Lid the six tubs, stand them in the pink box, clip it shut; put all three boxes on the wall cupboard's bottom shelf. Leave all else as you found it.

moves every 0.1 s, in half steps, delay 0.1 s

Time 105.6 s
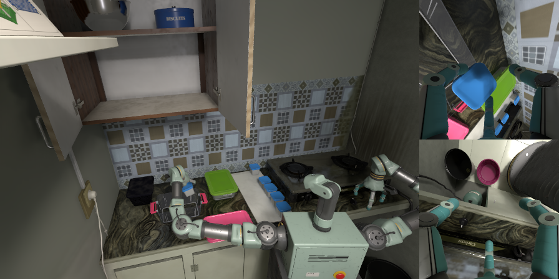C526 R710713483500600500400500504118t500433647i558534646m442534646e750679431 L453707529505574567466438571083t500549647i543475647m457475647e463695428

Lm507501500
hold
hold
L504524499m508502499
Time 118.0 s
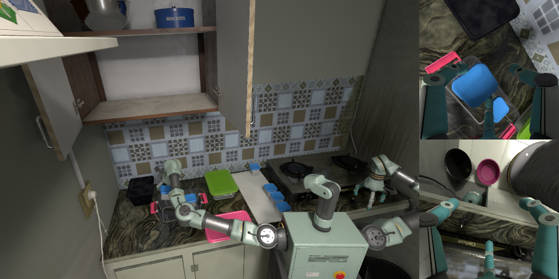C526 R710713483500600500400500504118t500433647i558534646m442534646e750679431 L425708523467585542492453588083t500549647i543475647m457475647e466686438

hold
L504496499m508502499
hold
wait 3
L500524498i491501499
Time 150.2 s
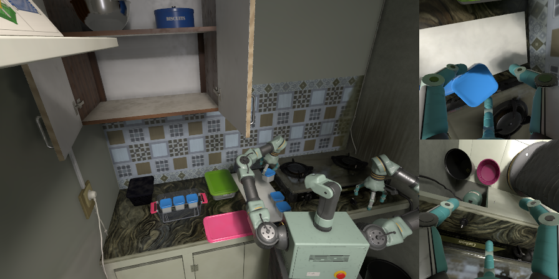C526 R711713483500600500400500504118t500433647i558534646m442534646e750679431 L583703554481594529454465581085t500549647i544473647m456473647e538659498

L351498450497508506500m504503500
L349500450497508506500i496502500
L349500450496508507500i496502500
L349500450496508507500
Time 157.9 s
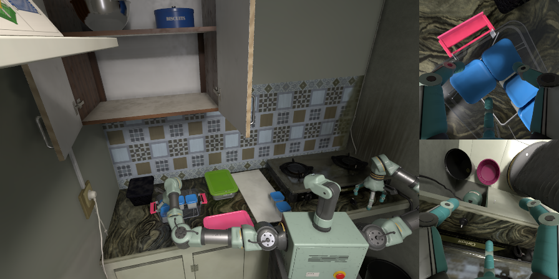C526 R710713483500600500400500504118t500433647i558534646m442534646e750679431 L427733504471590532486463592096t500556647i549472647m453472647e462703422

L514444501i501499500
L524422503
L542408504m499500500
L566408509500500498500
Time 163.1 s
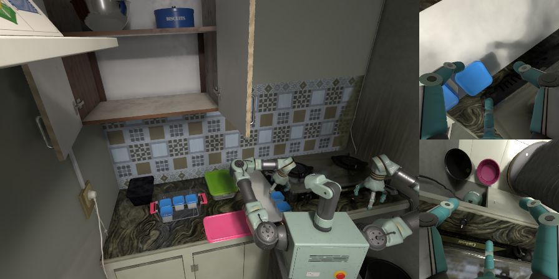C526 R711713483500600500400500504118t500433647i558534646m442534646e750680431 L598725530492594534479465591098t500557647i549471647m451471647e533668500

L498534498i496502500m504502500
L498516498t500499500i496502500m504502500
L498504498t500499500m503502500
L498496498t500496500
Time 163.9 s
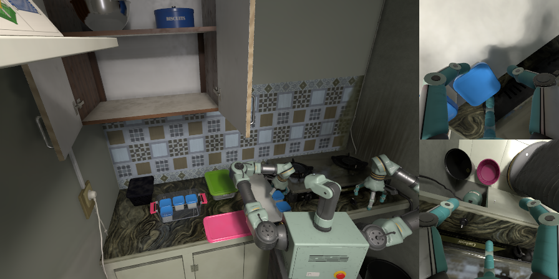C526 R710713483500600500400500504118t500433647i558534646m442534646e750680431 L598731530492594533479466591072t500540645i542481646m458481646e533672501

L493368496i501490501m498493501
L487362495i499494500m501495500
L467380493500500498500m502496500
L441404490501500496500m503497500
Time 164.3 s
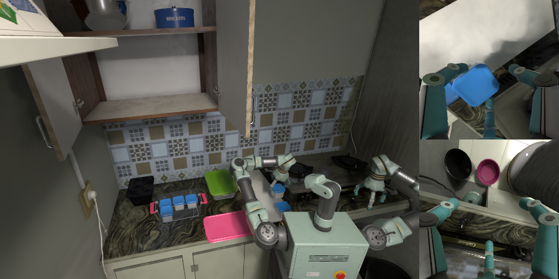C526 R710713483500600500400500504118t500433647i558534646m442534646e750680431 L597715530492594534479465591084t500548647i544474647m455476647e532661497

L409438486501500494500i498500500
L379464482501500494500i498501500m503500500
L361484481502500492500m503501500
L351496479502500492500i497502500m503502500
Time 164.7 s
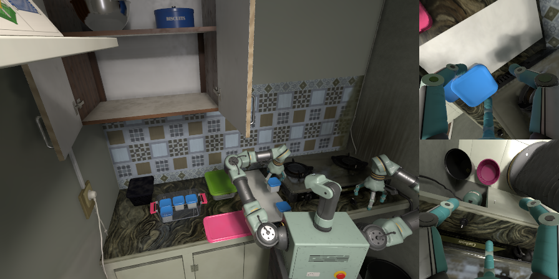C526 R711713483500600500400500504118t500433647i558534646m442534646e750679431 L587703528494594534478465591086t500549647i544473647m456472647e522655490

L349500479502500492500
L349502479502498492500i496503500m503503500
L347502478502498492500
L347502478502498492500m504502500
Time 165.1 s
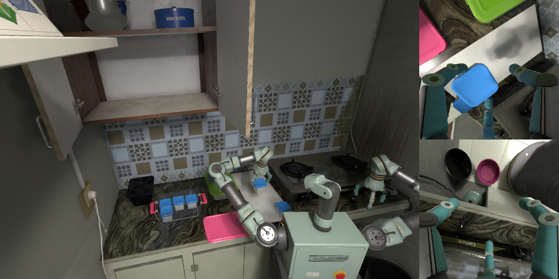C526 R710713483500600500400500504118t500433647i558534646m442534646e750680430 L564702525498594535477466591084t500549647i544474647m456474647e501660480

L347502478502500492500i496502500m504502500
L347502478501500494500
L347502478501500494500m504502500
L347502478501498494500i495501500m505501499
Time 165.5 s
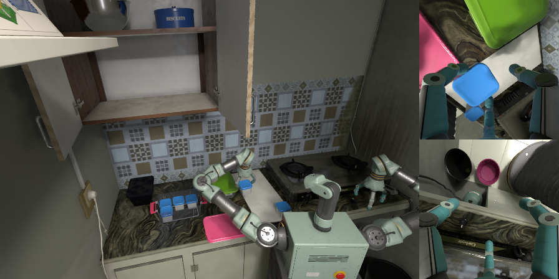C526 R710713483500600500400500504118t500433647i558534646m442534646e750680430 L541703522502593536475466591083t500549647i544476647m457475647e483668465

L349502479502498492500
L349502479502500492500
L349502479502500492500
L349502479502500492500
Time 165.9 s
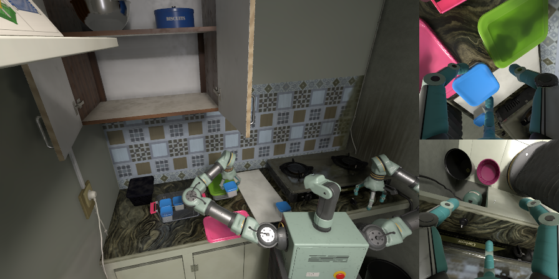C526 R710713483500600500400500504118t500433647i558534646m442534646e750680431 L519704519506593536473466590083t500549647i544476647m457476646e472677450

L349500479i494500499
L349502479501498494500m505500500
L349500479503498494500
L349502479504500493500
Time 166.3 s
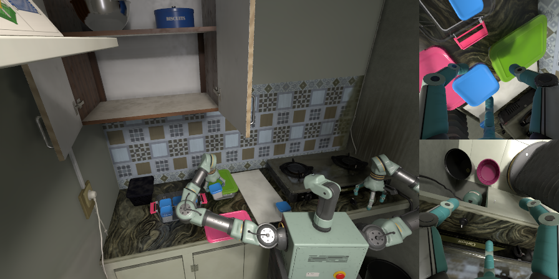C526 R710713483500600500400500504118t500433647i558534646m442534646e750680431 L496704516510592537472467590083t500549647i543476647m457476646e466685438

L350502477504500493500m506501500
L352504477502500492500i494501500
L371512481
L397520484501500496500m507501500
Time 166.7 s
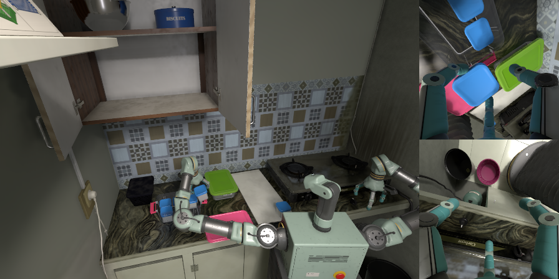C526 R710713483500600500400500504118t500433647i558534646m442534646e750680431 L473705513514591539470467589083t500549647i543475646m457475647e464690432

L429522488
L451518490
L473510493
hold
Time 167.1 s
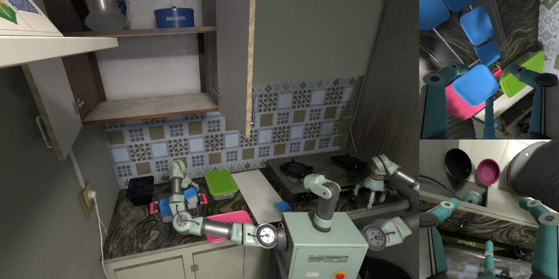C526 R710713483500600500400500504118t500433647i558534646m442534646e750680431 L459708511516591539469467589083t500549647i543475647m457476647e464691430

L496500497
Li493501499
hold
hold
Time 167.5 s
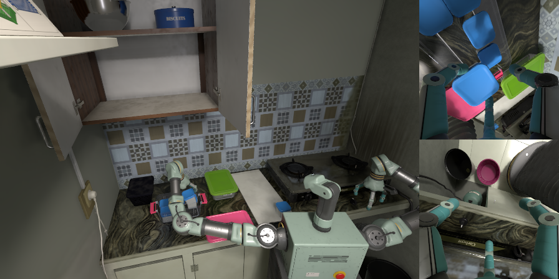C526 R710713483500600500400500504118t500433647i558534646m442534646e750680431 L457709511515591539469467589083t500549647i543475647m457476647e463692430

Li493501500m507501499
L502496498
L504494499m508501499
hold
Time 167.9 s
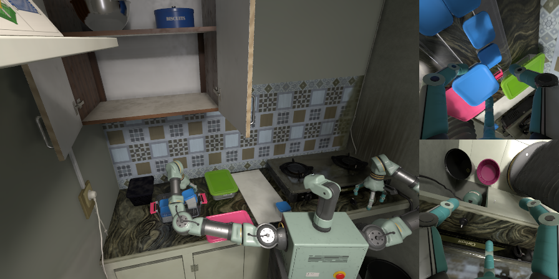C526 R710713483500600500400500504118t500433647i558534646m442534646e750680431 L457709511515591539469467589083t500549647i543475647m457476647e463692430

Li492502500
hold
L502496498m507500499
hold
hold
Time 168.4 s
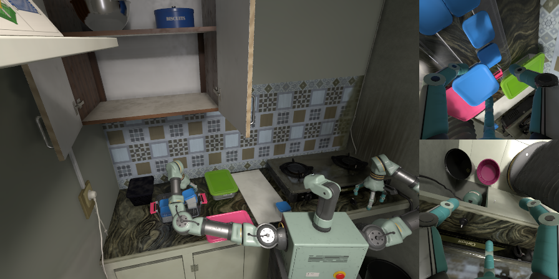C526 R710713483500600500400500504118t500433647i558534646m442534646e750680431 L458709511515591539469467589083t500549647i543475647m457475646e463692430

Li491502499
L503508496m508501500
L505532497498502500500
L507556497496502501500
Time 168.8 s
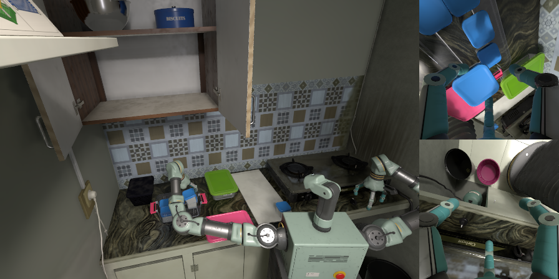C526 R710713483500600500400500504118t500433647i558534646m442534646e750680431 L458709511515591539469467589083t500549647i543476647m457475646e463692430

L509572498494504501500i492501499
L506572499m509502499
L505560505
L504548513498502500500
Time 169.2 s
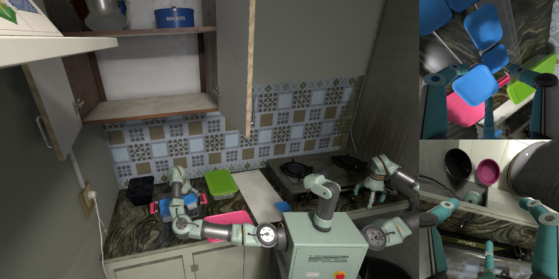C526 R710713483500600500400500504118t500433647i558534646m442534646e750680431 L459721511516592536471469591083t500549647i543476647m457475647e463695427

L503540517
L504534513m509502499
L506530499
L507526487m509503500
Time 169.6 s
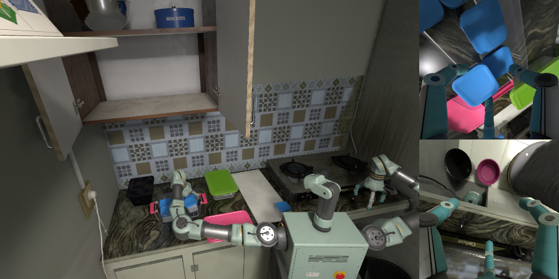C526 R710713483500600500400500504118t500433647i558534646m442534646e750680431 L459727514516592535472470591082t500549647i543476647m457475646e463696428

L507526483i491501499
L506524489
L503524496
L502522500t500507500i497497500m503498500
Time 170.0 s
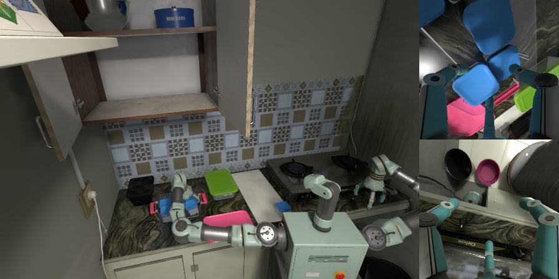C526 R710713482500600500400500504118t500433647i558534646m442534646e750680431 L460731512516592535472470591082t500549647i543476646m457476647e463698425

Li498497500m502497500
Li499497500m502497500
L500500498i500498500m501497500
Li501498500m501498500
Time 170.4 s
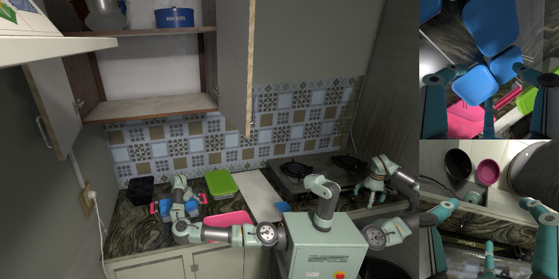C526 R710713483500600500400500504118t500433647i558534646m442534646e750680431 L460733512516592535472470591089t500555647i543473647m456474647e463698425

Li501498500m500498499
L500498498i502498500m499498499
Li502499500
Li503500500m498499500
Li503501500m497500500
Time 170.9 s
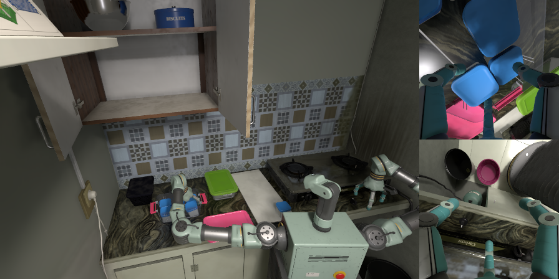C526 R710713483500600500400500504118t500433647i558534646m442534646e750680431 L460734512516592535472470591093t500555647i546471647m455471646e463698425

Li502501500m497501500
hold
hold
hold
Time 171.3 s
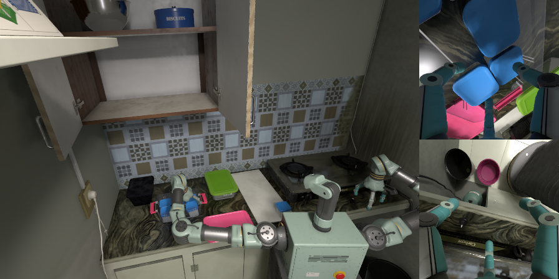C526 R710713483500600500400500504118t500433647i558534646m442534646e750680431 L460734512516592535472470591095t500555647i548472647m452472646e463698425

L498484498
L494470497t500502500i502499500m498499500
L487442495
L485420493
L498406491
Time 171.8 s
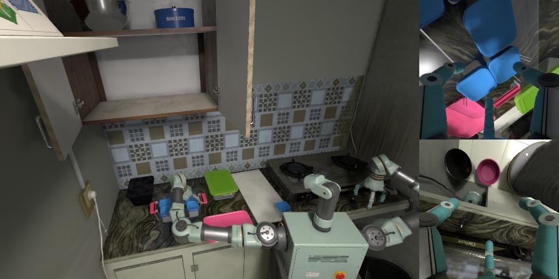C526 R710713483500600500400500504118t500433647i558534646m442534646e750680431 L459731512516592535472470591097t500557647i549472647m451472646e463697426

L520410490500500502500
L563434490499500504500
L602462489499500506500
L634484492498500508500
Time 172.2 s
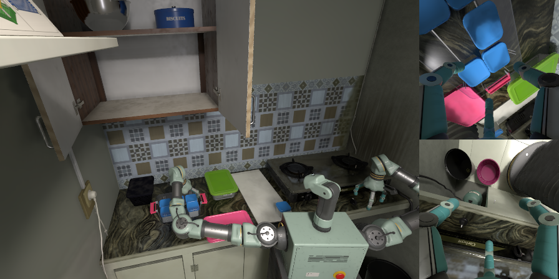C526 R710713483500600500400500504118t500433647i558534646m442534646e750680431 L460718511515592535472470591099t500557647i549471647m450471646e463694428

L649496490500500508500
L655502490501500506500
L657504490501500506500
L657504490499500506500
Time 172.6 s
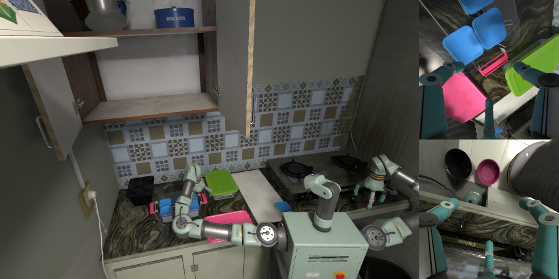C526 R710713483500600500400500504118t500433647i558534646m442534646e750679431 L481716511511593535473469591099t500557647i549471647m450471646e463694429

L657504490499500506500e514466554
L657506490499500506500e518458565
L655504490499500506500
L655504488499500506500
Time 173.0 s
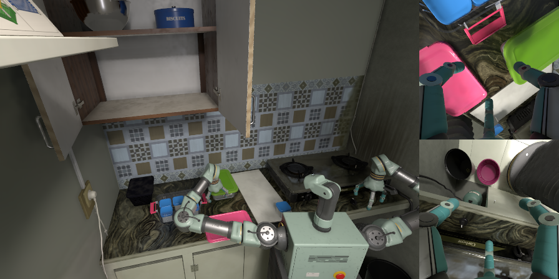C526 R710713483500600500400500504118t500433647i558534646m442534646e750680431 L505717510507593535474468591099t500557647i549471647m450471646e465690436

L655504488499500506500
L655506490499500506500
L657506490499500506500
L657504490501500506500e587438629
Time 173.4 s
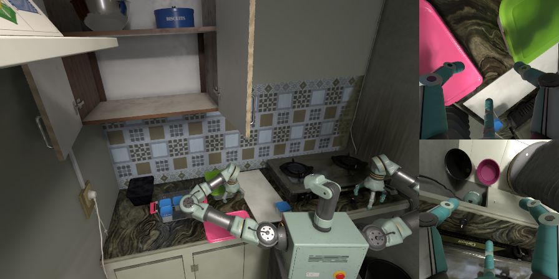C526 R710713483500600500400500504118t500433647i558534646m442534646e750679431 L528718509504594534475468591099t500557647i549471647m450471646e470682450

L657504490501500506500
L655504490501500506500
L655504490499500506500
L655504490499500506500
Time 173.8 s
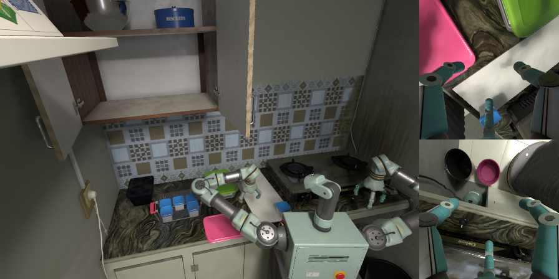C526 R710713483500600500400500504118t500433647i558534646m442534646e750680431 L552719508500594534476467591099t500557647i549471647m450471646e485672470

L655506490499500506500
L655504490499500506500
L651506489499500506500
L641504489499502506500
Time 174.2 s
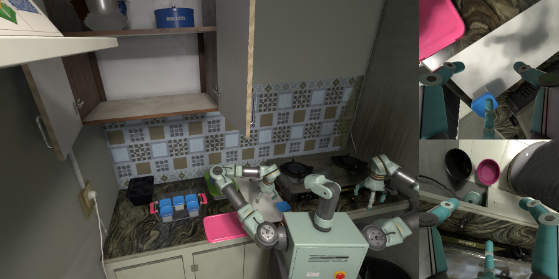C526 R710713483500600500400500504118t500433647i558534646m442534646e750680431 L575720507496594534477466591099t500557647i549471647m450471646e508666488

L624504490
L597502493501500504500
L571502493
L540500496
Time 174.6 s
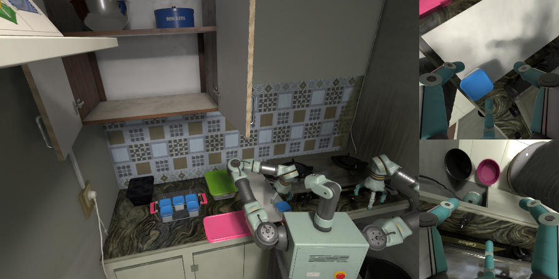C526 R711713483500600500400500504118t500433647i558534646m442534646e750680431 L597721506493594533479466592099t500557647i549471647m450471646e534663498

hold
hold
L500498498
hold
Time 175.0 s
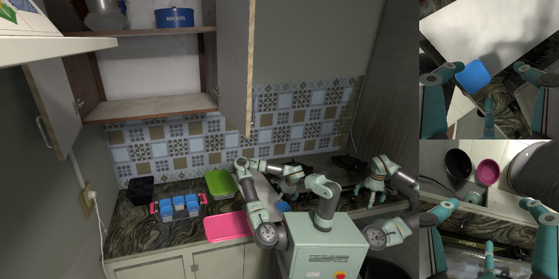C526 R710713483500600500400500504118t500433647i558534646m442534646e750680431 L601721506492594534479466591099t500557647i549471647m450471646e536662499

hold
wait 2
L494498497
hold
hold
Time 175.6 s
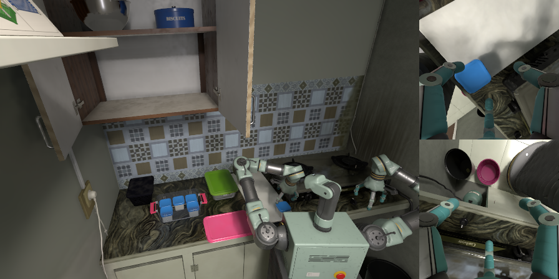C526 R710713483500600500400500504118t500433647i558534646m442534646e750680431 L601721506492594534479466591099t500557647i549471647m450471646e537662499

hold
L496498499
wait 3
L498530498500502500500
L499560496t500495500i496502500m504502500
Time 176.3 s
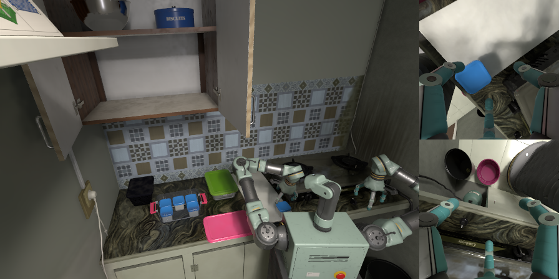C526 R710713483500600500400500504118t500433647i558534646m442534646e750680431 L601722506492594534479466591099t500557647i549471647m450471646e536662499

L499570496t500494500m505503500
L498558498i496503500
L498534498i496503500m505503500
Lt500499500i496502500
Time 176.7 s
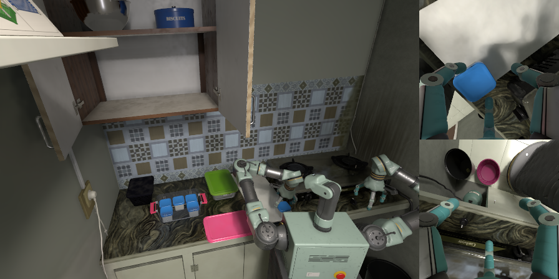C526 R710713483500600500400500504118t500433647i558534646m442534646e750680431 L601730506492594533480466592089t500552647i546473647m454474646e537668501

Li499501500m502501500
L496498497t500489499i486507499m513507499
L496484497t500477496i471516493m528516493
L496464499t500471493i462521487m538521487
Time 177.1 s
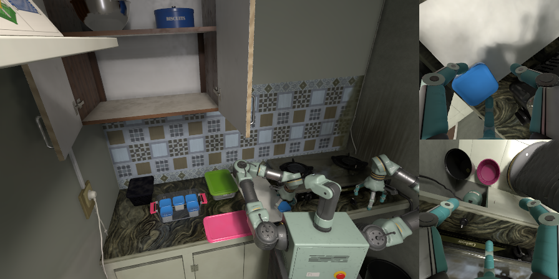C526 R710713483500600500400500504118t500433647i558534646m442534646e750680431 L601732506493594534480466592083t500549646i544476647m457476646e537670502

L498424500t500509501i500496500m499495500
L498388498i502491500m499488501
L494366497i502489501m498485501
L484362497i500492500m500492500
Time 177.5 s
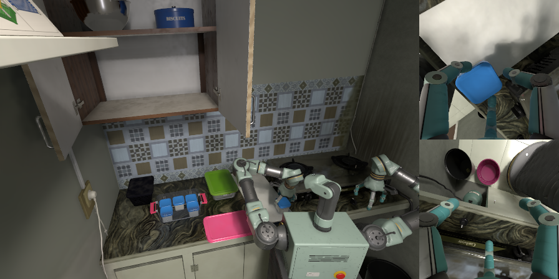C526 R710713483500600500400500504118t500433647i558534646m442534646e750680431 L601724506493594534480466592077t500542646i544480646m456479646e536664499

L462380497i498494500m501496500
L435406498
L400440499i498498500m502500500
L374466500i498500500m502502500
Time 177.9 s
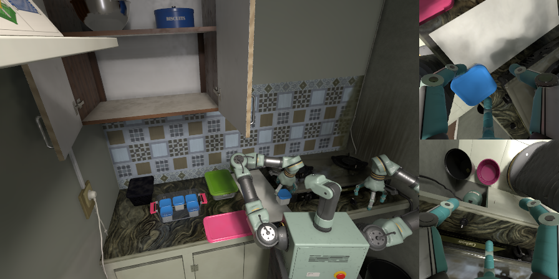C526 R711713483500600500400500504118t500433647i558534646m442534646e750680431 L597706506493594534480466592087t500549646i544471646m456471647e531653492

L355486500i498501500
L347494501i497503500m503503500
L345498500m503503500
L345500500i497504500m503503500
